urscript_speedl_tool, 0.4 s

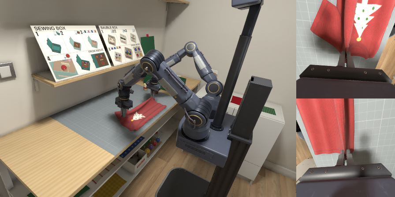R 95 623 1288, 1 100 0, -84 1 55, 6. L -108 623 969, -1 100 -1, 84 0 -54, 4. Base. Camera 684, 4 45 89, 100 -9 0

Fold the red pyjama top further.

speedl(in_tool([0.000, -0.040, -0.067, -0.01, 0.00, -0.01]), a=5) # right
rq_move(238) # right
speedl(in_tool([0.001, 0.037, -0.068, 0.00, 0.00, 0.00]), a=5) # left
rq_move(252) # left
set_base([0.000, 0.000, 0.000])
